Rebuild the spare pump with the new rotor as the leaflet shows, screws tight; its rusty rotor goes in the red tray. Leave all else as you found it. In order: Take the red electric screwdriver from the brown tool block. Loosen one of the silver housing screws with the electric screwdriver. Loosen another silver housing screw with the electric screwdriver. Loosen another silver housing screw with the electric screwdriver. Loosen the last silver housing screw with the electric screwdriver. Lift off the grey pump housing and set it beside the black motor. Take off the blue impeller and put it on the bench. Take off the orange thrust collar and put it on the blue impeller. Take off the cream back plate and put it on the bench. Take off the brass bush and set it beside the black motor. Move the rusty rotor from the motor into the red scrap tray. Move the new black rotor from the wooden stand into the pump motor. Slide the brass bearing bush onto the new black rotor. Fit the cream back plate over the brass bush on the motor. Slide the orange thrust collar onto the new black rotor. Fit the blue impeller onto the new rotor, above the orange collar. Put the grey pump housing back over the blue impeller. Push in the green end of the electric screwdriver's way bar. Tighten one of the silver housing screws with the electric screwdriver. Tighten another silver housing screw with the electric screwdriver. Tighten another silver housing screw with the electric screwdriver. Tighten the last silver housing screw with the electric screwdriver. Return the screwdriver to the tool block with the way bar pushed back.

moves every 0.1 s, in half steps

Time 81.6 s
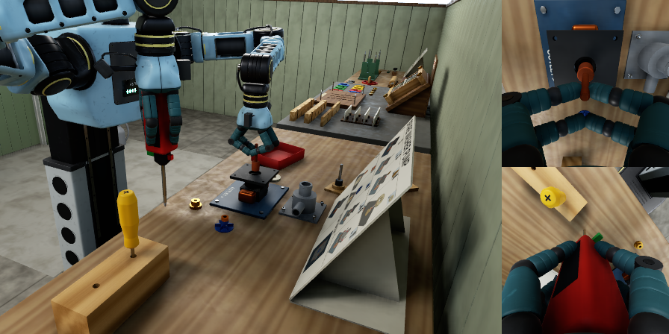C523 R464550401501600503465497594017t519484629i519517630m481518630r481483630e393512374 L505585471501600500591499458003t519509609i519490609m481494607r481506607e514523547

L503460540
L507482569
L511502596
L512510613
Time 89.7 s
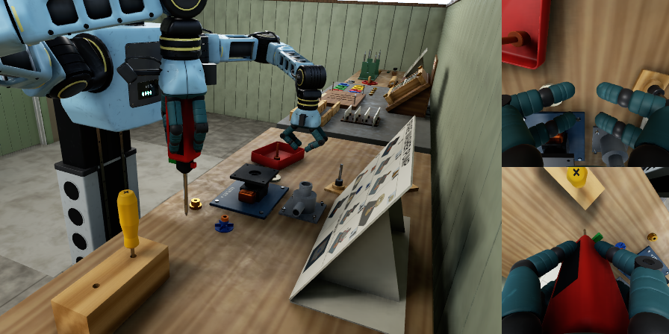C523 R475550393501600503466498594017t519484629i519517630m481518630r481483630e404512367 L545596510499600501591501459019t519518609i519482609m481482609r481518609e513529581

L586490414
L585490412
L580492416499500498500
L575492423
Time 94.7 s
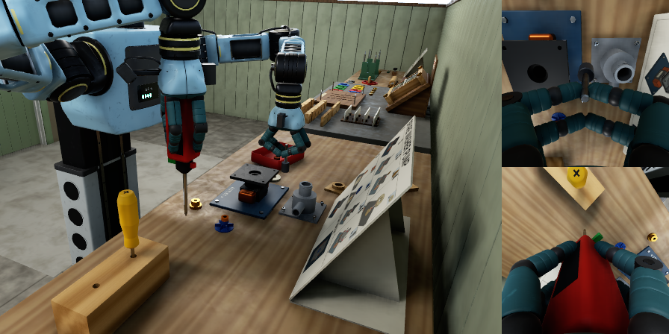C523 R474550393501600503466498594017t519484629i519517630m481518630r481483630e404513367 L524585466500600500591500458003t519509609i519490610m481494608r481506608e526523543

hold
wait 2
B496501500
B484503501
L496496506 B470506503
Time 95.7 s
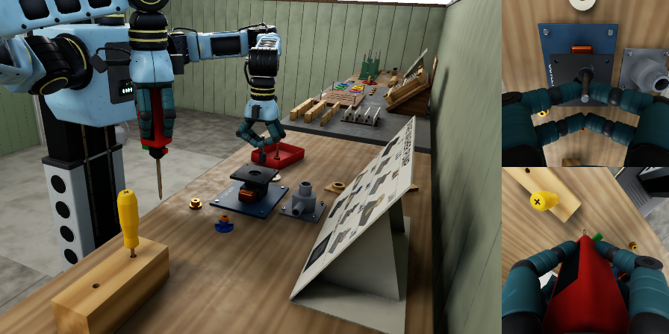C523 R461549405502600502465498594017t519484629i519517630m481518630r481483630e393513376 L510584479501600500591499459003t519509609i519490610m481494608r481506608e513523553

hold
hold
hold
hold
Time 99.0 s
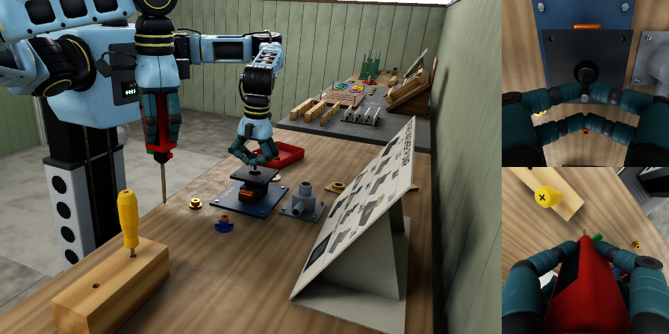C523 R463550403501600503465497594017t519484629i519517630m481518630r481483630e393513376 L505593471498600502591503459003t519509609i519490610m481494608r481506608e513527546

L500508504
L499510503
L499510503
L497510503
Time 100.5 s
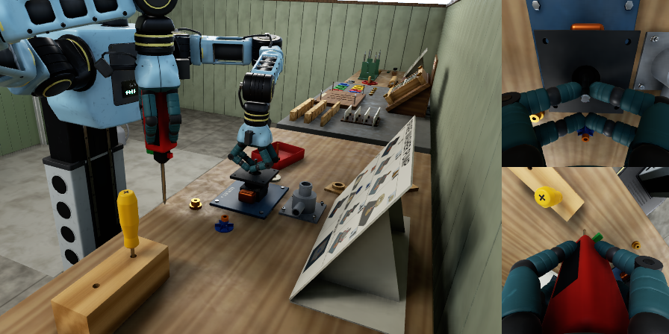C523 R463550403501600503465497594017t519484629i519517630m481518630r481483630e393513376 L505597471498600502591503459006t519511610i519489610m481492608r481508608e513529546

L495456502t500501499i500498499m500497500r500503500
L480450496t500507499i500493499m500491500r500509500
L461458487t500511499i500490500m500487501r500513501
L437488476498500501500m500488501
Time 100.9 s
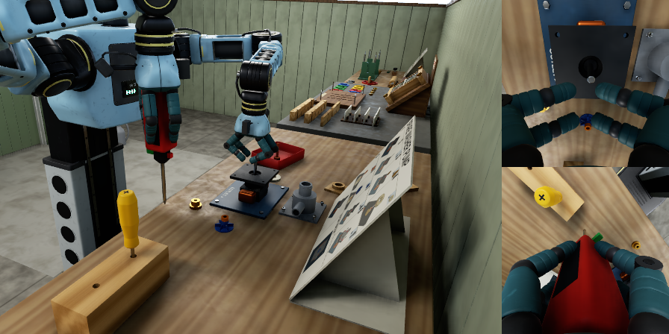C523 R463550403501600503465498594017t519484629i519517630m481518630r481483630e393513376 L502590470498600502591503459021t519519609i519482609m481484608r481516608e513525545

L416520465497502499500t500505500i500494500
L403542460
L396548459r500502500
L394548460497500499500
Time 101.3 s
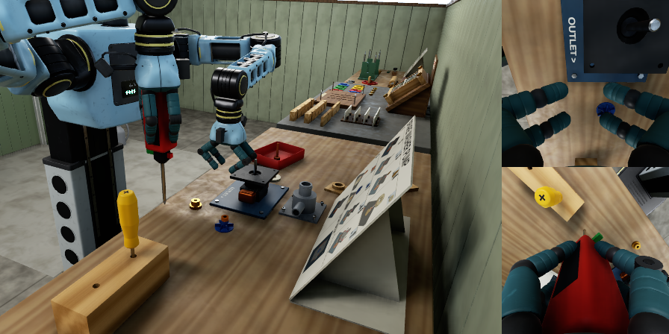C523 R463550403501600503465498594017t519484629i519517630m481518630r481483630e393513376 L487595463499600501591502458032t519524609i519476609m481476609r481523609e511528534

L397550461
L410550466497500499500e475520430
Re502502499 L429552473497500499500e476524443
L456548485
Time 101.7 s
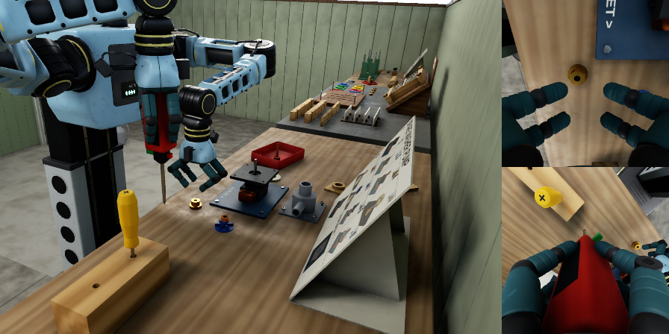C523 R463550403501600503465498594017t519484629i519517630m481518630r481483630e393513376 L470605456500600501591501458032t519524609i519476609m481476609r481524609e507532521

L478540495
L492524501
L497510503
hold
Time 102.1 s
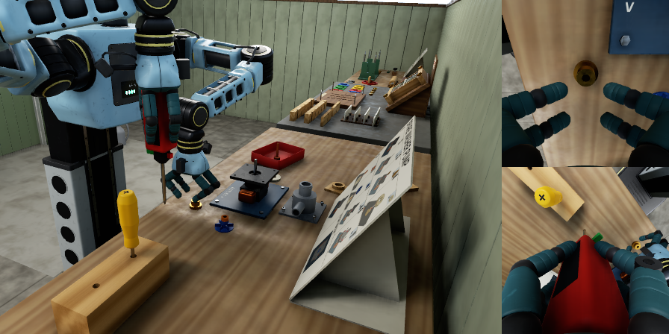C523 R463550403501600503465498594017t519484629i519517630m481518630r481483630e393513376 L468611455500600500591500458032t519524609i519476609m481476609r481524609e506535519

hold
hold
L500512504
L500528504
L500536504
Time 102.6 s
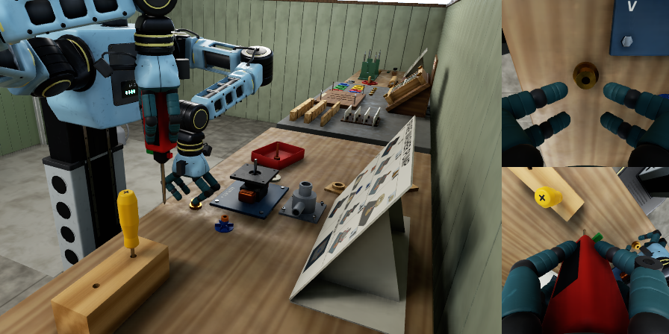C523 R463550403501600503465498594017t519484629i519517630m481518630r481483630e393513376 L468613455500600500591500458032t519524609i519476609m481476609r481524609e505536519

L499532503t500494500i500506500m500506500r500494500
L499522503497500499500t500488500i500512500m500512500r500488500
L499512503t500488500i500512500m500512500r500488500
Lt500499499i500502499m500502499r500498499
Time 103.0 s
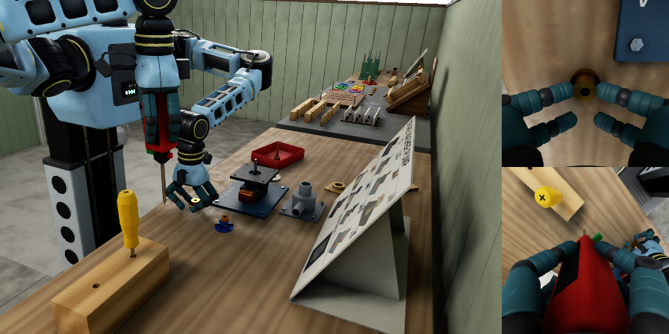C523 R463550403501600503465497594017t519484629i519517630m481518630r481483630e393513376 L468618455500600500591500458017t519516610i519483610m481485609r481515609e505539518

Lt500499497i500503496m500501497r500499497
Lt500497496i500506494m500502496r500498496
Li500506496
Lt500495498i500507497m500504498r500496498
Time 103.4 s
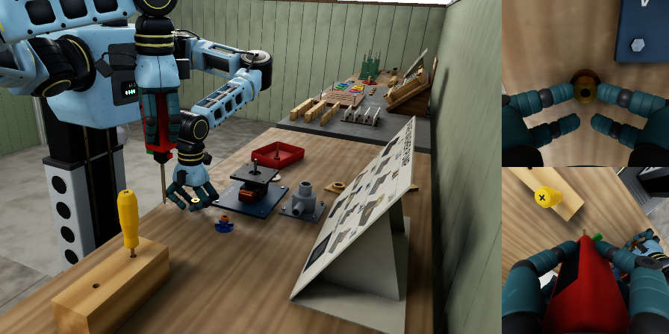C523 R463550403501600503465497594017t519484629i519517630m481518630r481483630e393513376 L468618455500600499591500458017t519517608i519483608m481488606r481513606e505539518

hold
hold
L499480503r500499500
L499464503
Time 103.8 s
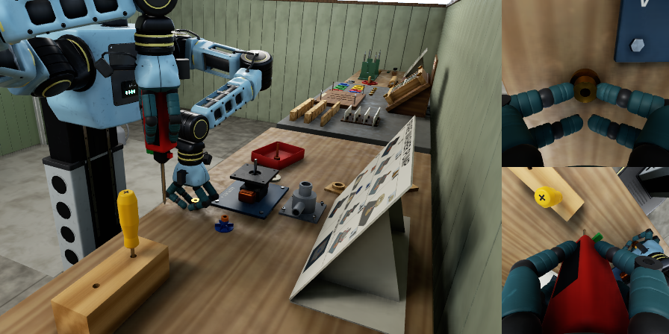C523 R463550403501600503465498594017t519484629i519517630m481518630r481483630e393513376 L468618455500600499591500458017t519516608i519483608m481490605r481510605e505539518

L502448504
L504444505
L510444508
L516446510
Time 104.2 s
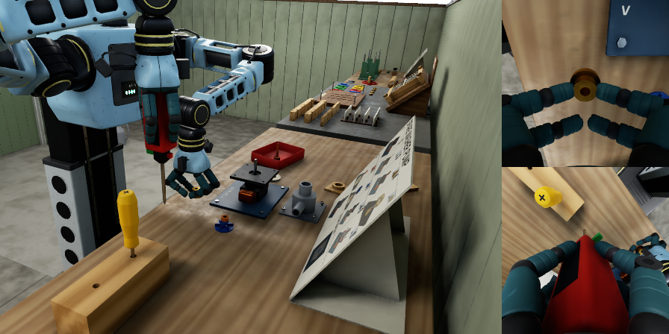C523 R463550403501600503465497594017t519484629i519517630m481518630r481483630e393513376 L469609456500600499591499458016t519516608i519484609m481490605r481510605e506534520

L526450514t500495498i500508496m500501500r500499500
L536452517
L555452524
L571450531
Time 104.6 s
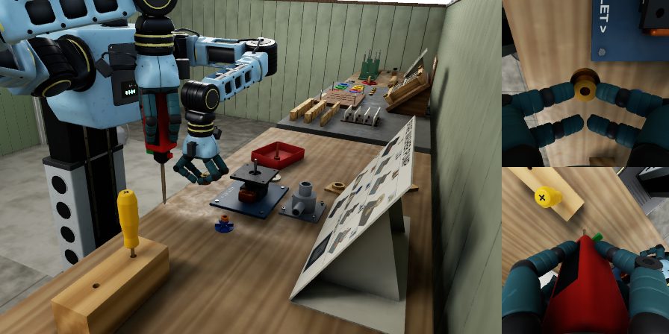C523 R463550403501600503465497594017t519484629i519517630m481518630r481483630e393513376 L475600458500600499591500458015t519515609i519484609m481491605r481509605e509530526

L586450540
L595450545
L597450544502500499500
L591452542
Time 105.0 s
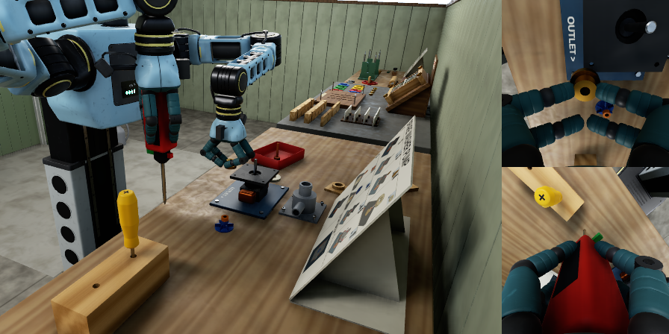C523 R463550403501600503465497594017t519484629i519517630m481518630r481483630e393513376 L491592465500600499591500458015t519515609i519484609m481491605r481509605e512526539

L580458536
L564470530
L542492520
L524510513
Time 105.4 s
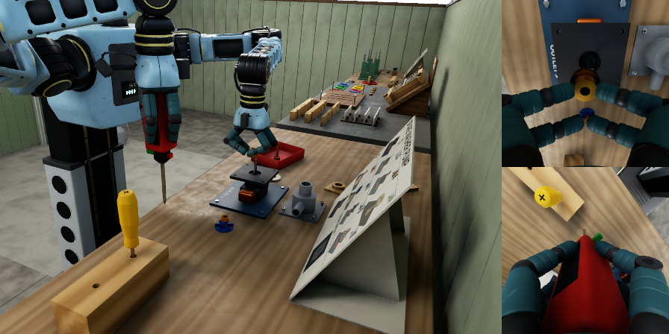C523 R463550403501600503465497594017t519484629i519517630m481518630r481483630e393513376 L504587470500600499591500458015t519515609i519484609m481491605r481509605e513524547

L510514507
hold
hold
hold
hold
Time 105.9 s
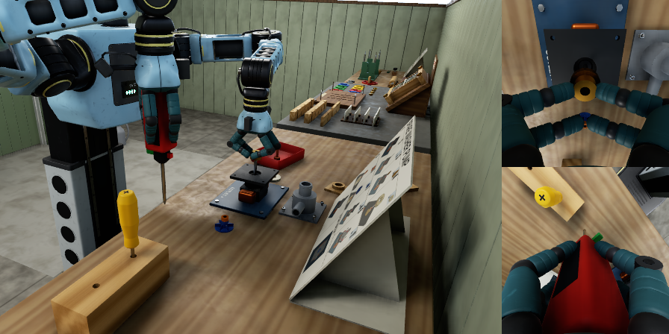C523 R463550403501600503465498594017t519484629i519517630m481518630r481483630e393513376 L505589471500600500591500458015t519515609i519484609m481491605r481509605e513525547

L499498503502500499500
L499500503504500500500
L499504503
L496508502
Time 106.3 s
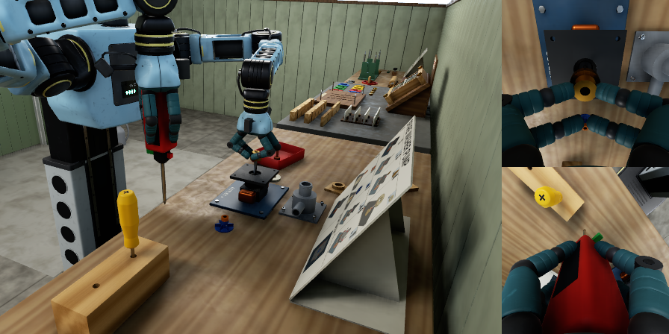C523 R463550403501600503465498594017t519484629i519517630m481518630r481483630e393513376 L505590471500600502591501458015t519515609i519484609m481491605r481509605e513525546

L497510503
L499510503
L499510503
L499510503
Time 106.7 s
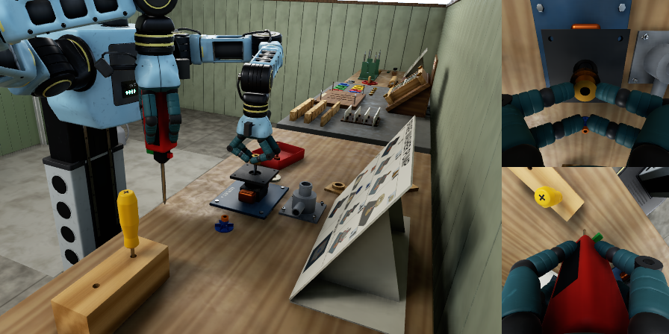C523 R463550403501600503465498594017t519484629i519517630m481518630r481483630e393513376 L505592471500600502591501458015t519515609i519484609m481491605r481509605e513526546

L499510503
L499510503
L499510503
L500510504
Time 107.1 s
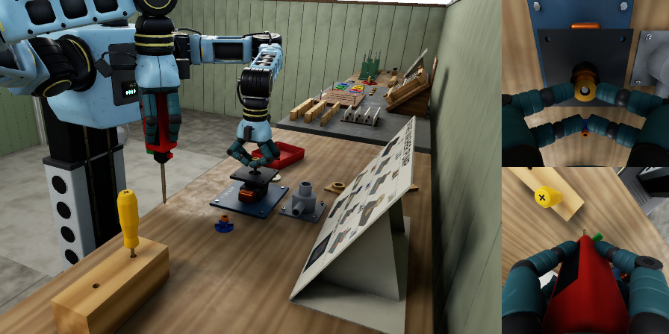C523 R463550403501600503465498594017t519484629i519517630m481518630r481483630e393513376 L505595471500600502591501458015t519515609i519484609m481491605r481509605e513527545

L500512504
L499512503i500509495
L499510503
L499510503
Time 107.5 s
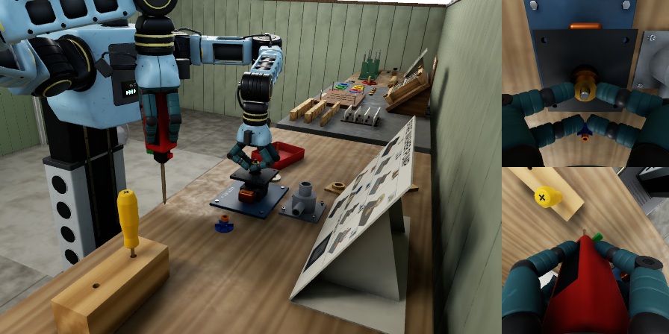C523 R463550403501600503465498594017t519484629i519517630m481518630r481483630e393513376 L505597471500600502591501458015t519515609i519484609m481491605r481509605e513529545

L497510503
L497510503
L497510503
L499510503
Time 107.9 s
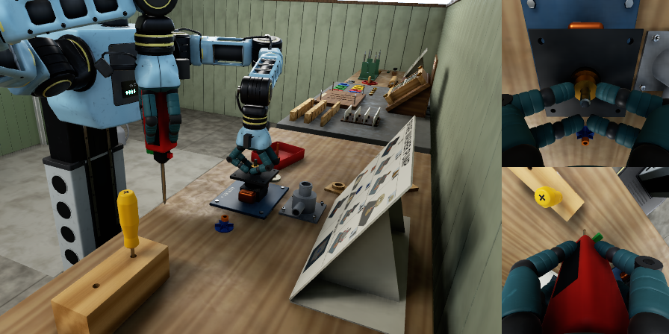C523 R463550403501600503465498594017t519484629i519517630m481518630r481483630e393513376 L505600471500600502591501458015t519515609i519484609m481491605r481509605e513530545

L499512503
L499510503
L499506503
hold
hold
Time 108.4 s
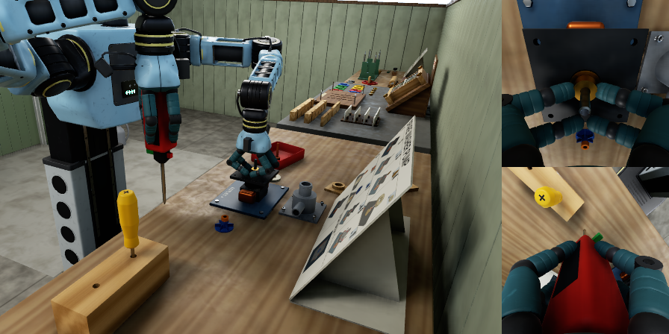C523 R463550403501600503465498594017t519484629i519517630m481518630r481483630e393513376 L505601471500600502591501458015t519515609i519484609m481491605r481509605e513531545

Lt500498499i500504497
L499498503t500500501i500500501
L499496503t500502500i500498500m500498500r500502500
L499492503t500504500i500496500m500495500r500505500e499488498
L499472503t500507499i500494499m500490501r500509501e499480498
L500450504t500502500i500498500m500495502r500505502e500478504
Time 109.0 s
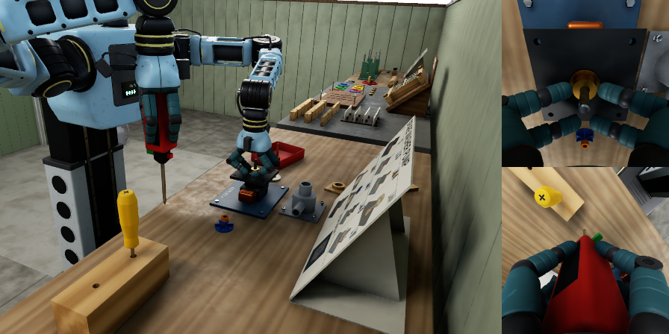C523 R463550403501600503465497594017t519484629i519517630m481518630r481483630e393514376 L505600471500600502591501458024t519520609i519480609m481487605r481514605e513529545

L501434513t500508503i500492503m500488505r500512505e499474513
L507436525t500511506i500490506m500485509r500515509
L522466554t500510506m500486508r500514508
L537500582
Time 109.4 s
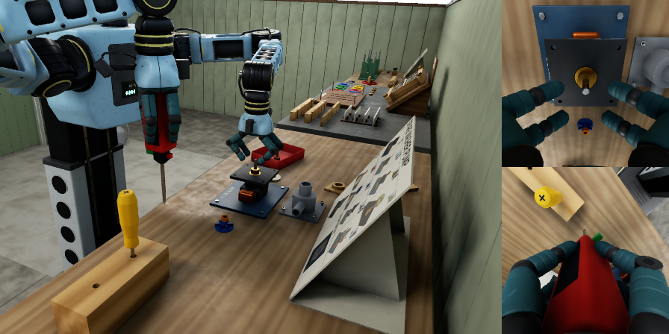C523 R463550403501600503465497594017t519484629i519517630m481518630r481483630e393513376 L507590475500600501591500458043t519531614i519471614m481472613r481528613e513525550

L545528605500500500500
L549538614m500498501
L548540617498500501500i500499501
L548542610
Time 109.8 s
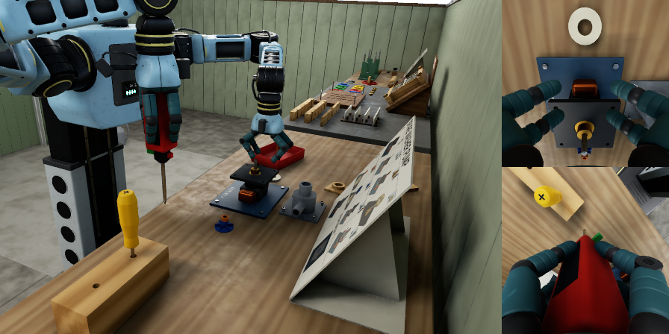C523 R463550403501600503465497594017t519484629i519517630m481518630r481483630e393514376 L516596493500600500591500458047t519532616i519469615m481468615r481531615e511528569

L537554593
L529564568
L515564539e492518517
L506552519
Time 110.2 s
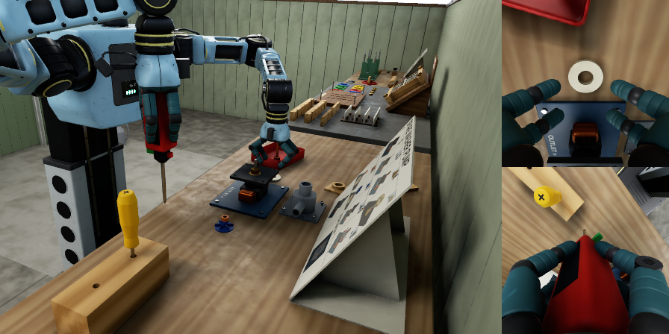C523 R463550403501600503465498594017t519484629i519517630m481518630r481483630e393513376 L521607507499600500591501458048t519532616i519468616m481468615r481531615e507532579

L501530506
hold
hold
hold
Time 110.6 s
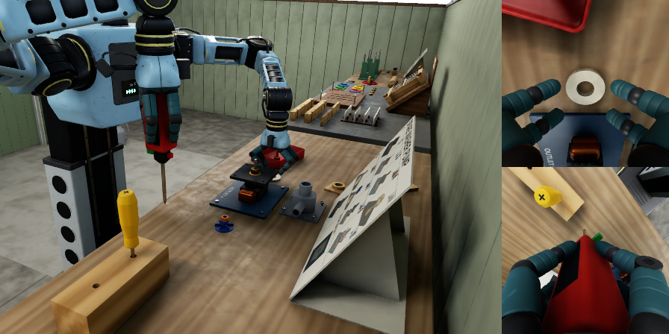C523 R463550403501600503465498594017t519484629i519517630m481518630r481483630e393513376 L522611507500600500591501458048t519532616i519468616m481468615r481531615e507533579

hold
L499512503499500498500
L499528503
L499536503
